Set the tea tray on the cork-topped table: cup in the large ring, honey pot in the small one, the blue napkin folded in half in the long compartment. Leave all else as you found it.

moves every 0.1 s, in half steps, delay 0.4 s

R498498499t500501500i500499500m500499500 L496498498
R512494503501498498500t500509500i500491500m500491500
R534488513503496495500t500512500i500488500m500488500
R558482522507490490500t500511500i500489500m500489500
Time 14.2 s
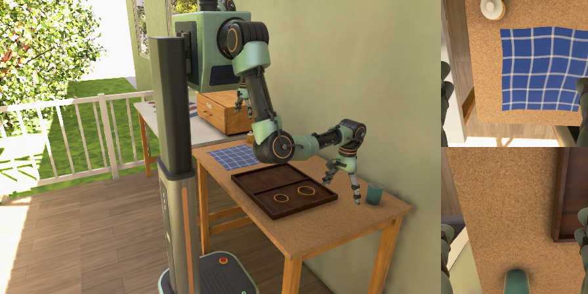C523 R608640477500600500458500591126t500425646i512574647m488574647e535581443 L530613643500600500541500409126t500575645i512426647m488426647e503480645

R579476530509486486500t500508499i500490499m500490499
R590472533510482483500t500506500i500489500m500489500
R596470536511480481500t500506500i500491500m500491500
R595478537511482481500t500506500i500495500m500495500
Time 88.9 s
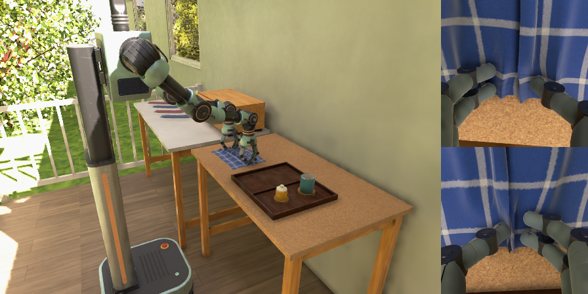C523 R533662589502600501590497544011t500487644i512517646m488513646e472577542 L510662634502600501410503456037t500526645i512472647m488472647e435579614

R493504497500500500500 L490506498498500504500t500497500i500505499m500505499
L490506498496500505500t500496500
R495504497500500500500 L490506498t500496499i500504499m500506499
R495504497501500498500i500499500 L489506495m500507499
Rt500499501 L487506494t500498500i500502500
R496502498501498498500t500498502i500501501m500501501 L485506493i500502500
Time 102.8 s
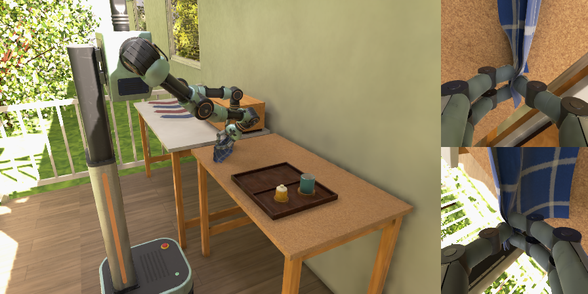C523 R496643597433572517564568464000t500489645i512502646m488501646e475575541 L517643643496600504410494542000t500507643i512492646m488493645e445570620

B518515430
B519515427
B520516425
B521516422
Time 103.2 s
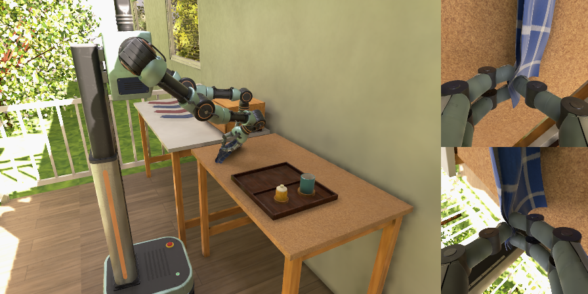C523 R504643589435572525559568457000t500489645i512502646m488501646e476575537 L530643632496600504415494553000t500507643i512492646m488493645e455570619

B521516423
B520516425
B519515430
B516513439
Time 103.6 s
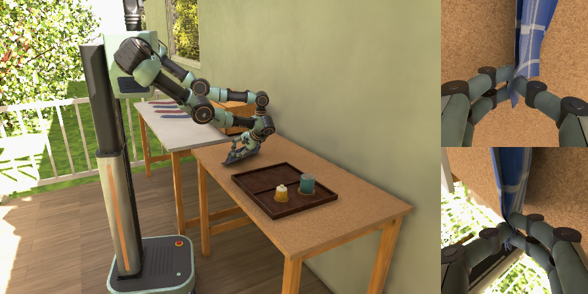C523 R515643573442572539548568445000t500489645i512502646m488501646e477575528 L551643609497600505429494570000t500507643i512492646m488493645e474570612

B514511447
B512510454
B509508466
B506505476
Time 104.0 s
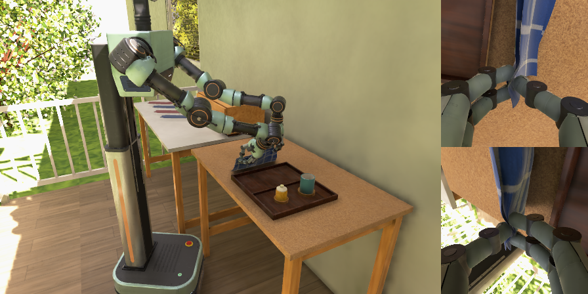C523 R523644553452572551534568435000t500489645i512502646m488501646e475575518 L566643581498600506447494584000t500507643i512492646m488493645e492570601

Lt500494498 B503502489
hold
hold
hold
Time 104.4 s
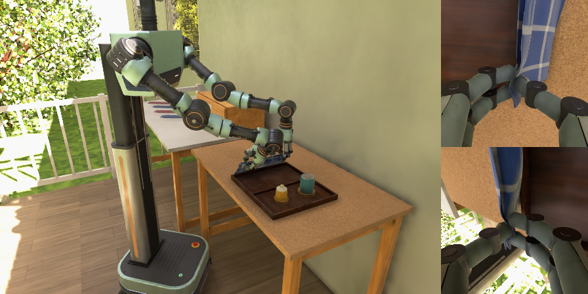C523 R526644541460572557525568431000t500489645i512502646m488501646e473575513 L572643562499600506459494591000t500507643i512492646m488493645e501570593

Li500506497
hold
hold
Li500506498m500506498
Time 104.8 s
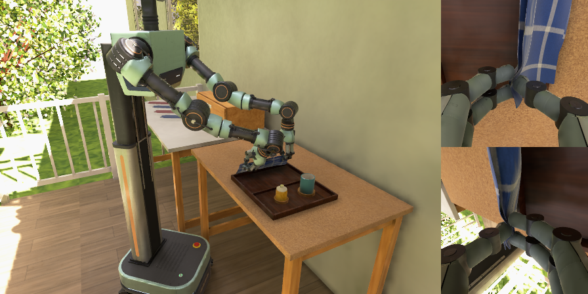C523 R526643539461572558524568431000t500489645i512502646m488501646e473575512 L572643559499600506461494592000t500507643i512492646m488493645e502570591

hold
hold
R504504491494500495500 L503506493500500496500
R514514480485498489500 L511516481501498489500t500493497
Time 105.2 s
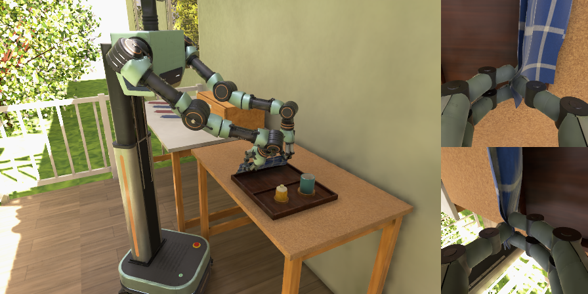C523 R526643539461572558524568431000t500489645i512502646m488501646e473575512 L572643559499600506461494592000t500507643i512492645m488493645e502570591

R519522469477496487500 L515522472497498483500
R519528465473498487500 L516528466493500477500
R518530462476500485500 L515534463488502474500
R515530463482500481500 L514532465483502475500
R511528466487500481500 L510528469484500477500
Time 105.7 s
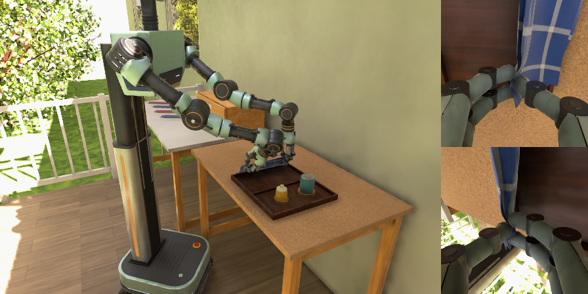C523 R528646536464578552528562426000t500489645i512502646m488501646e474574512 L574646556504600506460496591000t500507644i512492646m488493646e504567589

R505522476491502487500 L506520477486500483500
R501510487495502491500 L501510487
hold
hold
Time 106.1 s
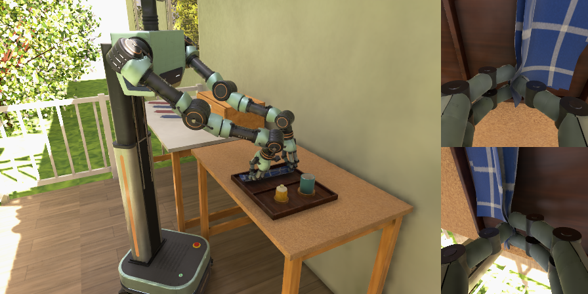C523 R533652528472588540533547419000t500489645i512502646m488501646e473575512 L579653549520598497461510591000t500507644i512492646m488493646e501569588

hold
hold
hold
R495496502
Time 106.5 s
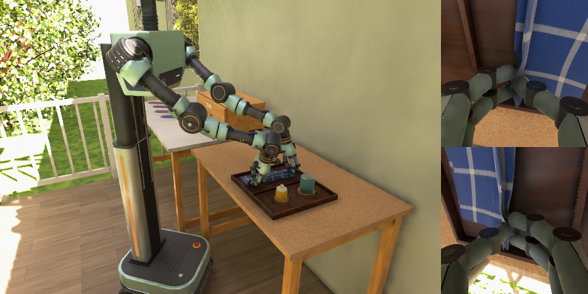C523 R534656525479591536536542416000t500489645i512502646m488501646e470578512 L580656545527596492462519591000t500507644i512492646m488493646e500571588

hold
hold
hold
R500496491t500507497i500496498m500496498 L498494495495500496500t500495498i500505498m500505498
R504490482499500497500t500498499i500507500m500507500 L503488488492500494500t500502500i500498500m500498500
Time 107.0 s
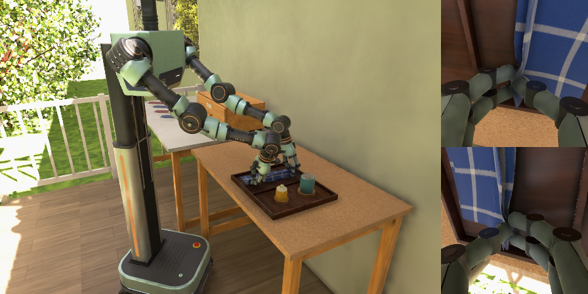C523 R534656525479591536536542416000t500489645i512502646m488501646e470578512 L580656545527596492462519591000t500507644i512492646m488493646e500571588

R506474478498500495500t500489501i500518501m500518501 L506474483494502499500t500510502i500491501m500491501
R504456482t500485501i500518501m500521501 L506456483497502507500t500513502i500489501m500488501
R502438490499500502500i500517501m500518501 L501434489500502513500
R502424496502500505500 L499420497508500517500
R497420501510502498500 L499418502511500514500m500498500
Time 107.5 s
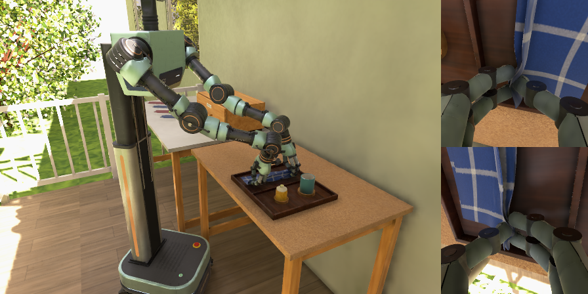C523 R535654523480591536536541416000t500488644i512505646m488504646e470579511 L581655544529595488462523590000t500508644i512491646m488492646e499572588

R492422498516504490500 L500420504512500512500
R483434499518506480500 L500430509510500511500
R480442500519506473500 L504438511507500508500
R482454501515506476500 L503452512504500506500
